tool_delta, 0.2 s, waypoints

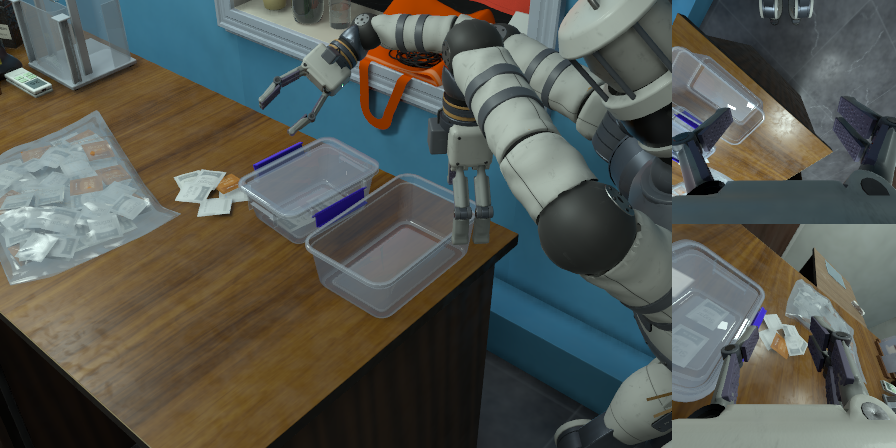R -134 769 1349, -72 44 -54, -69 -55 47, 64. L 139 654 874, 0 100 0, 3 0 -100, 120. Camera 1671, -2 61 79, 100 4 0

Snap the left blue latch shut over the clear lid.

R498486504505500564500 L500500500
